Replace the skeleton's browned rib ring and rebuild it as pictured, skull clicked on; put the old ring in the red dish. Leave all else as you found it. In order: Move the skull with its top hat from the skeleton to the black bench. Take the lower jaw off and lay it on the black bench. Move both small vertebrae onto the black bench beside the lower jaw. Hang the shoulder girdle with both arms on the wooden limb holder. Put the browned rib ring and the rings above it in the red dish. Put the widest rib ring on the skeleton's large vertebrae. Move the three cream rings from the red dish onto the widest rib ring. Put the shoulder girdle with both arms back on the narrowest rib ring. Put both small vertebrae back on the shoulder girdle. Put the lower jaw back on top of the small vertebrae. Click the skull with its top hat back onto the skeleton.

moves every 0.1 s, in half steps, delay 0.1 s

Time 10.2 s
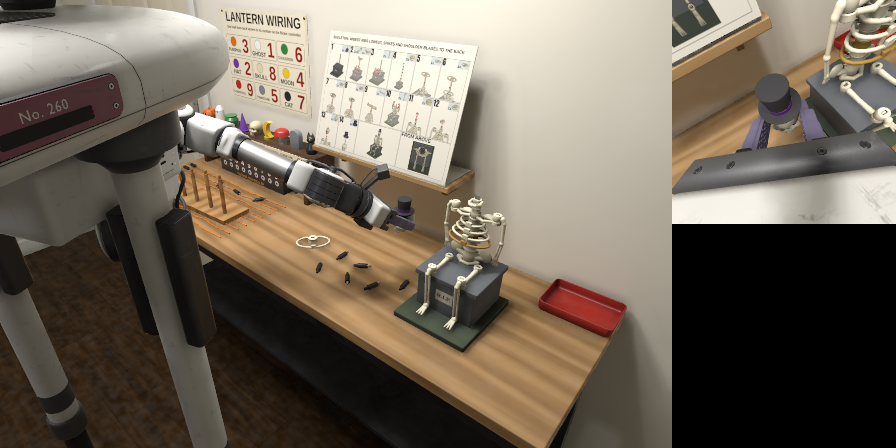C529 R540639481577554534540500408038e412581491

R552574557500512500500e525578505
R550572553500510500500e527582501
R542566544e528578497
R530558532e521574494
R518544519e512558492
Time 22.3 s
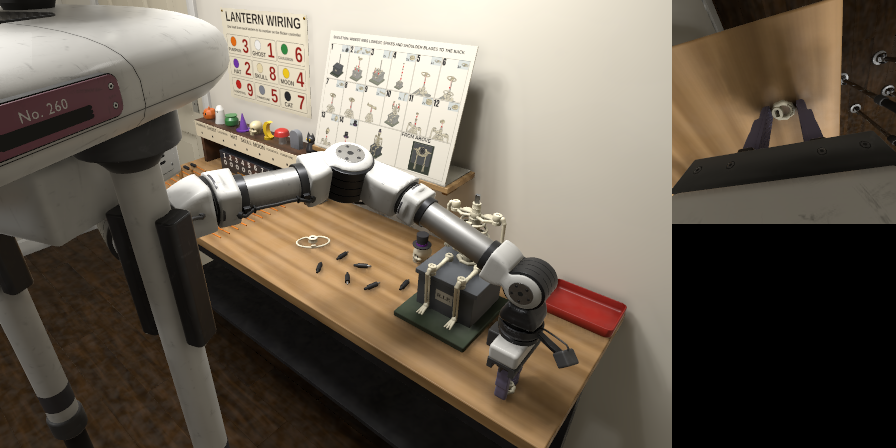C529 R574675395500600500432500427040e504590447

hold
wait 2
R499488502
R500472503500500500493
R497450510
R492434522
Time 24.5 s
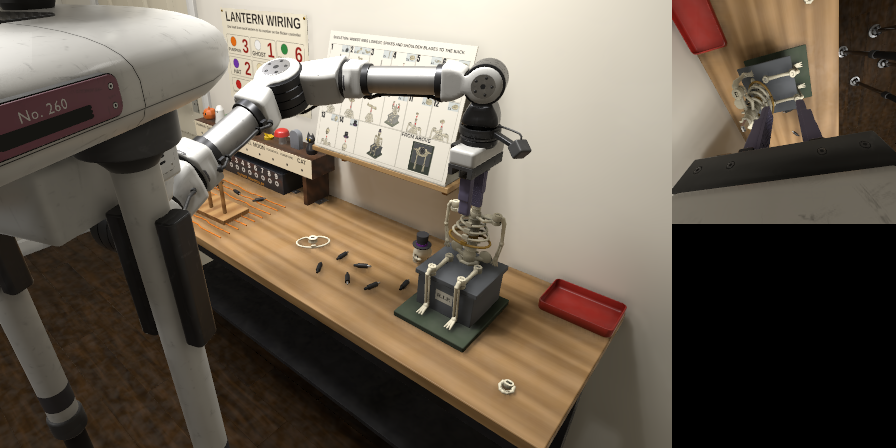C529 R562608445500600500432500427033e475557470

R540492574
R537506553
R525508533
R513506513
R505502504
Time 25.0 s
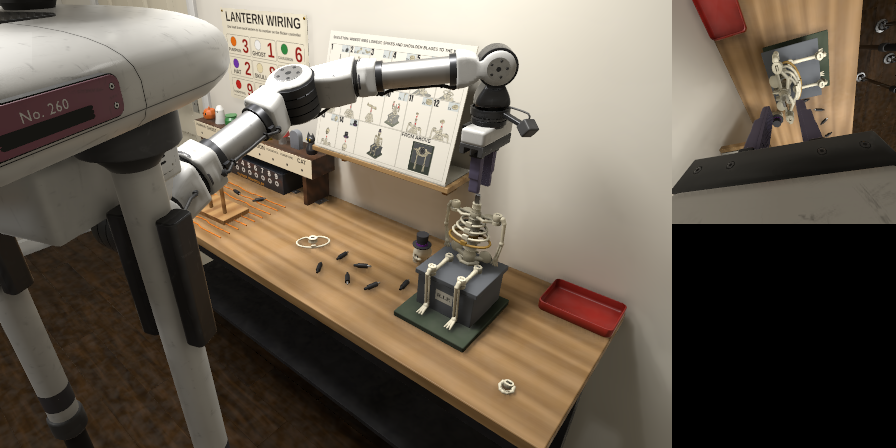C529 R571606460500600500432500427033e480559467

hold
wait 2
R500512500
R501524498
R503542500
R502552501
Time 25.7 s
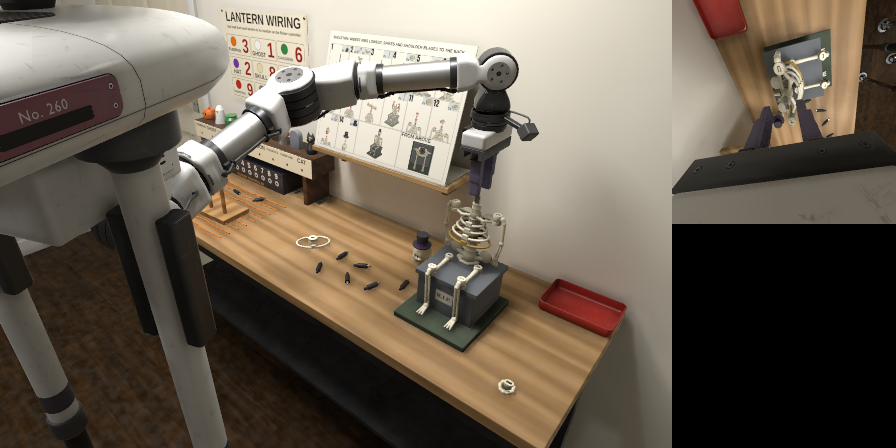C529 R571609460500600500432500427033e481561468

R500548500
R500534500
R500516500
hold
hold
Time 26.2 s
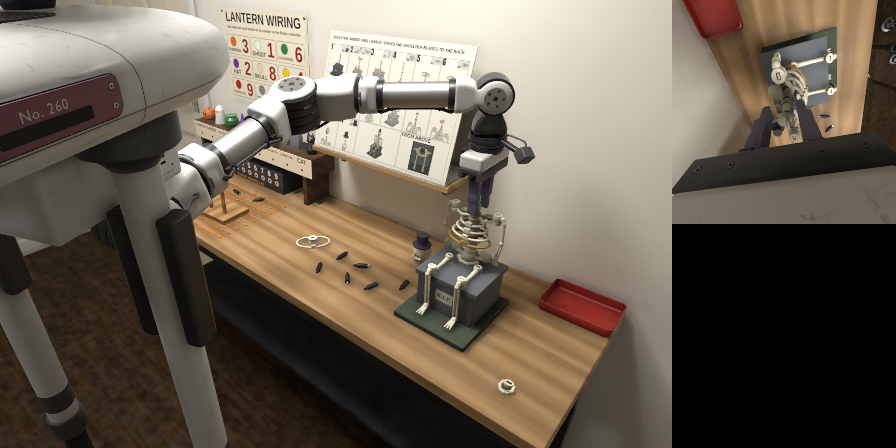C529 R571619460500600500432500427033e481565470

R500500500500500500482
hold
hold
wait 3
R500500503500500500493
hold
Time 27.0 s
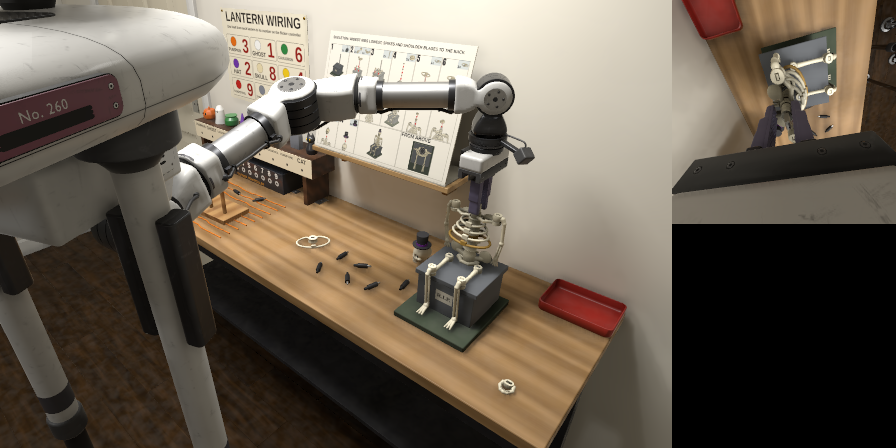C529 R571619459500600500432500427021e481565470

hold
R500490500
R500476500
R500456500
R501440498
R502436491
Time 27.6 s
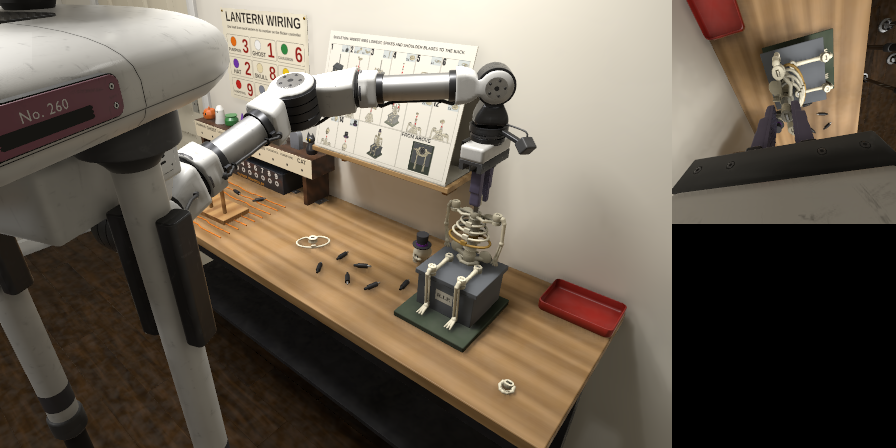C529 R571612459500600500432500427021e481563469

R504446483
R509474466
R514502447
R521522427
R524532414
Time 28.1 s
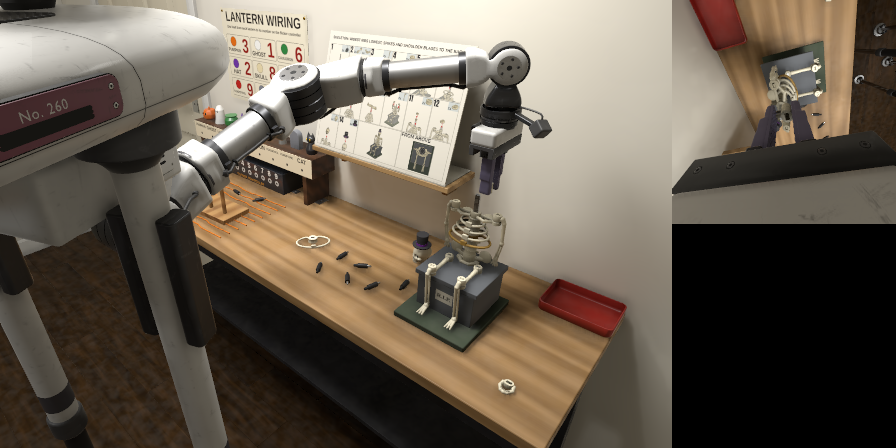C529 R573605451500600500432500427021e483559464

R526536405
R527540403e536508465
R526550408
R525562415
R521578430
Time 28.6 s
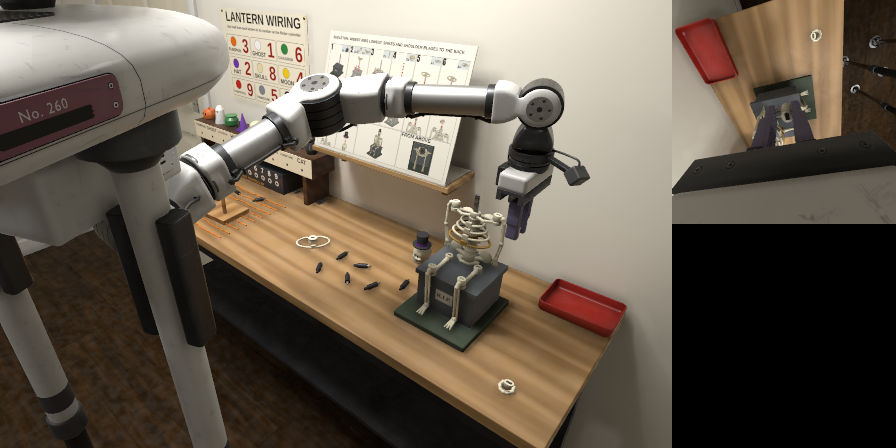C529 R580616426500600500432500427021e493561456

R516590446
R511598465
R505604481
R503608493
R501608498
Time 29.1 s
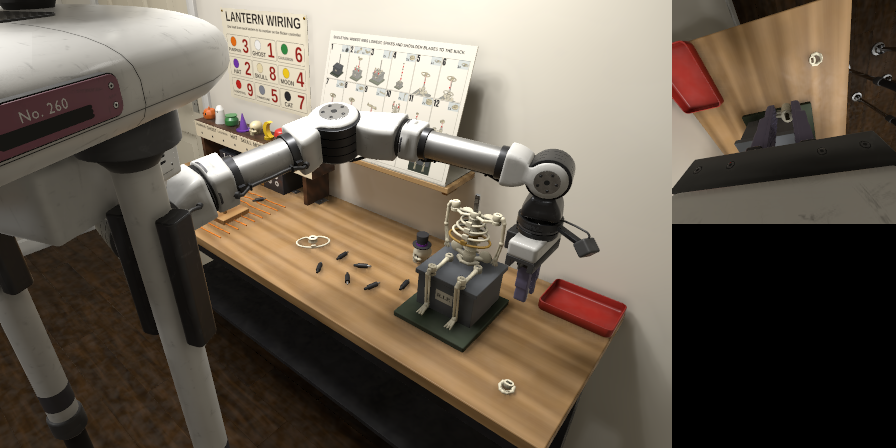C529 R583641415500600500432500427021e499573452

R500608500
R500606500
R502596501500498500500
R502582501
R500558500
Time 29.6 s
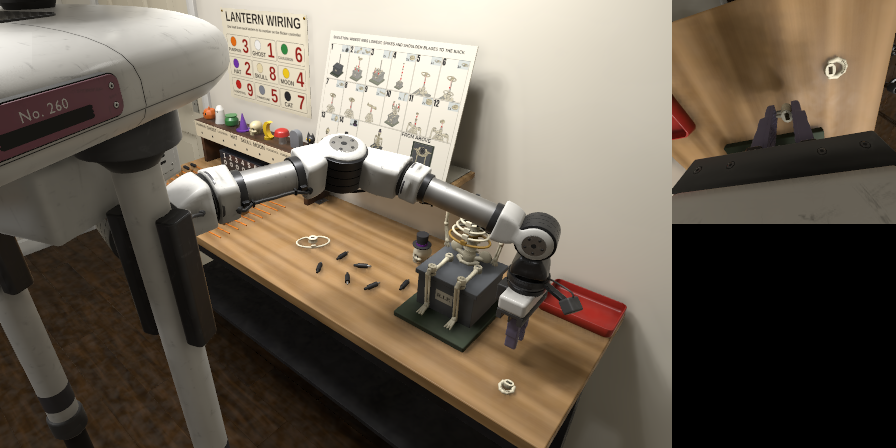C529 R583669415500600500432500426021e502587451

R498536499
R500516500
hold
hold
R500502500500500500511
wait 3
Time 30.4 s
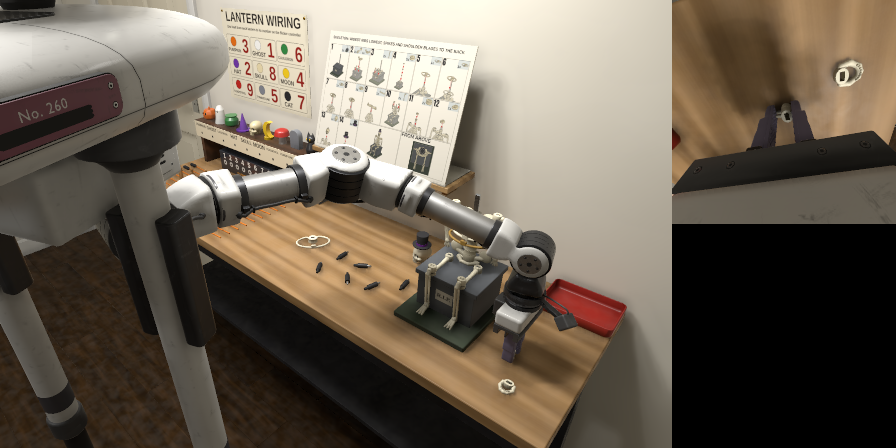C529 R583675415500600500432500427021e502592450

hold
hold
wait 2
R500488500
R500472500
R500444500
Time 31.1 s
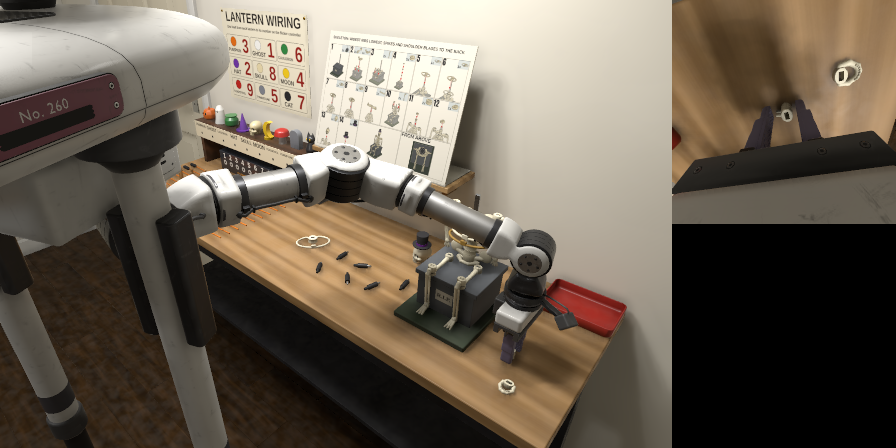C529 R583674415500600500432500427032e502592450

R500422500
R500404500
R500398500
R499394502
R497394503
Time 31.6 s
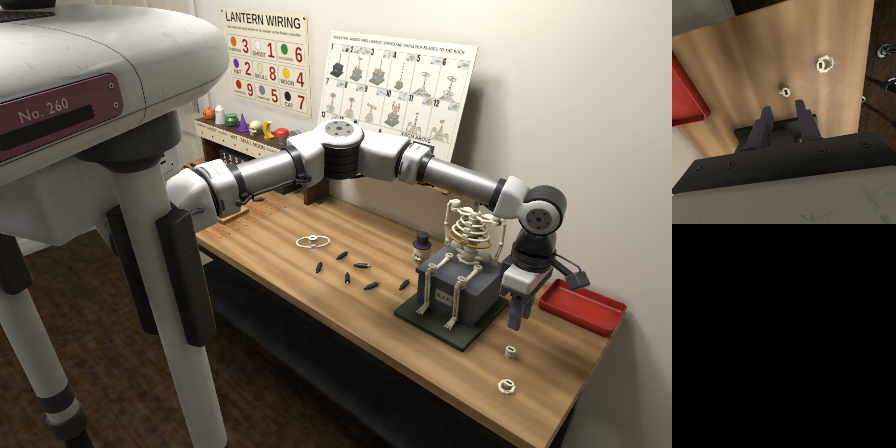C529 R583651415500600500432500426032e501581452

R495394509
R495396519500502500500
R488404537
R484412551
R480424569
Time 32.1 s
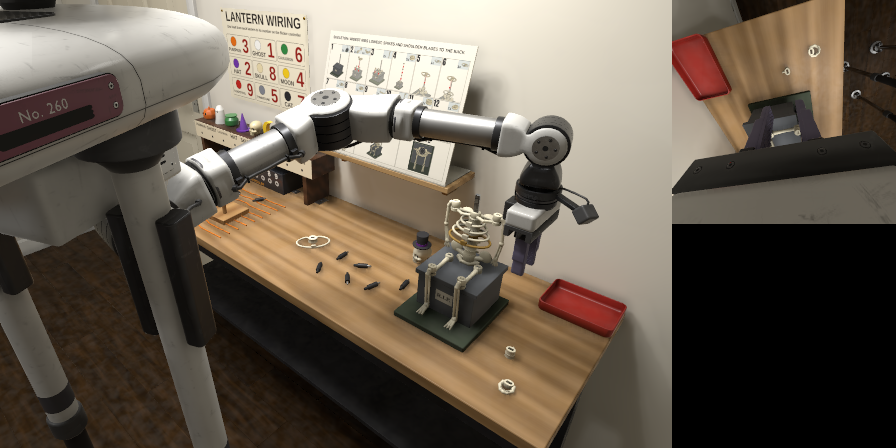C529 R581622423501600500432500427032e495565455

R477434579
R474446587
R471454593
R473458591
R474462587
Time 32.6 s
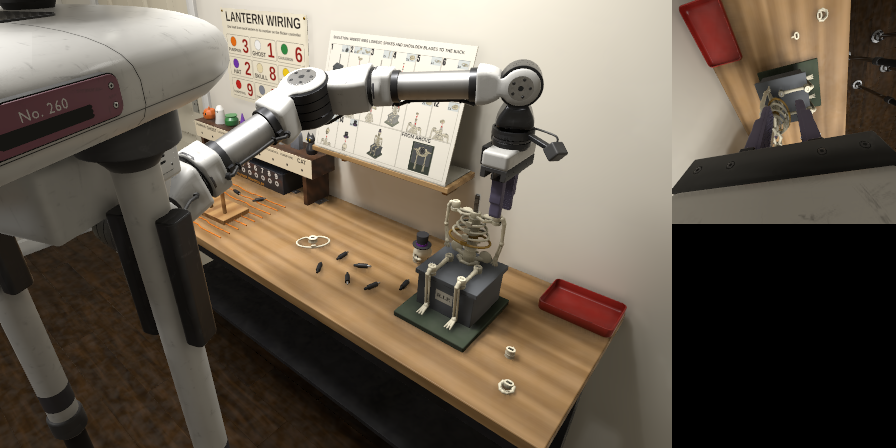C529 R575608443500600500432500427032e487560462

R476474574
R482488557
R492506535
R496518517
R499516504
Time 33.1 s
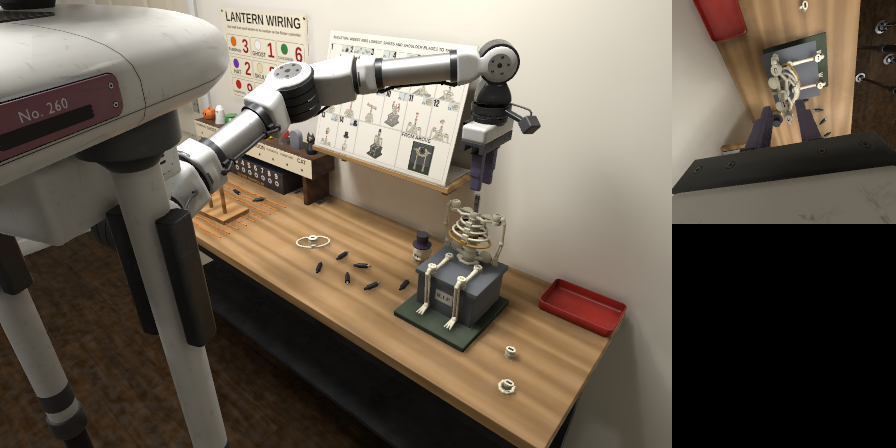C529 R570605458500600500432500427032e480559467

hold
R500502500
hold
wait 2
R500514500
R500530500
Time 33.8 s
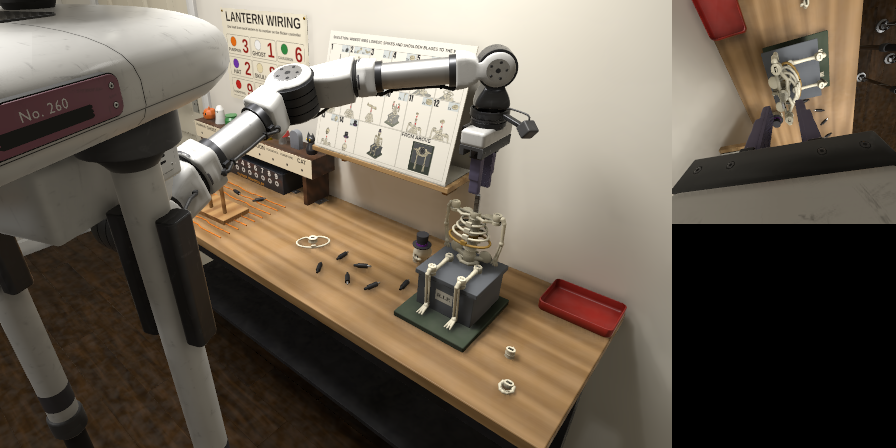C529 R570606459500600500432500427032e480559468

R500550500
R500562500
R499556502
R499540502
R500520500
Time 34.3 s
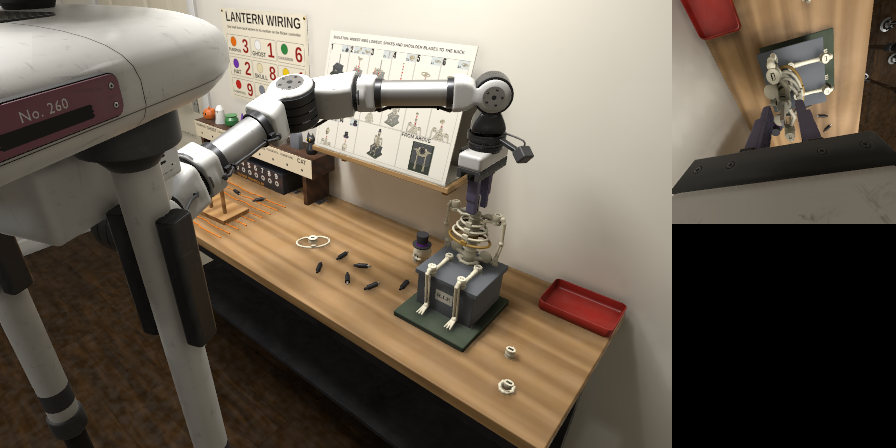C529 R570619459500600500432500427032e480565470

hold
hold
R500500500500500500481
hold
hold
hold
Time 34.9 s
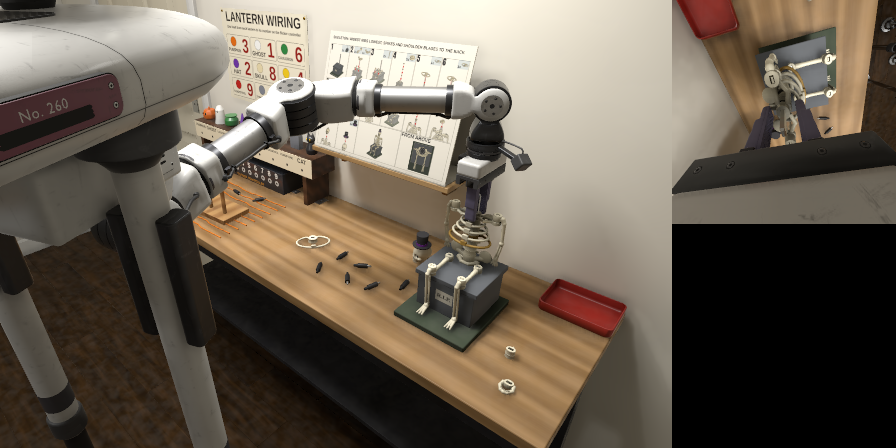C529 R570621459500600500432500427031e480566471

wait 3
R500500500500500500492
hold
hold
R500490500
R500478500
R500460500
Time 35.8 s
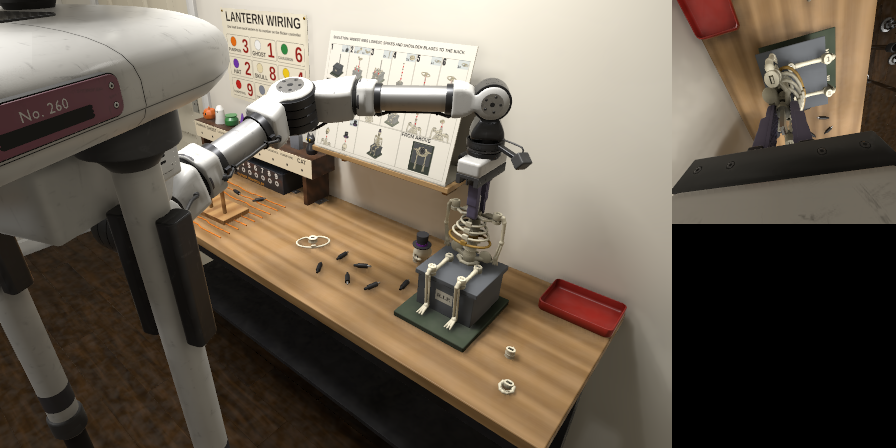C529 R570619459500600500432500427018e480565470

R500444500
R500432500
R498428499
R494436495
R489448486
